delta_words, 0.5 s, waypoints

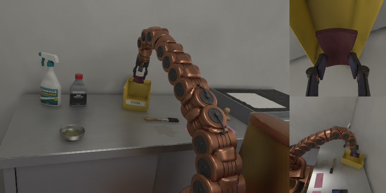R 12 320 1261, -7 90 43, -100 -8 2, 45. Camera 493, 5 33 94, 99 -14 0

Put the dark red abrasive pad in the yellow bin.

R right 3 down 104 away 24 tipnear 5 cw 1 tipright 2 close 1
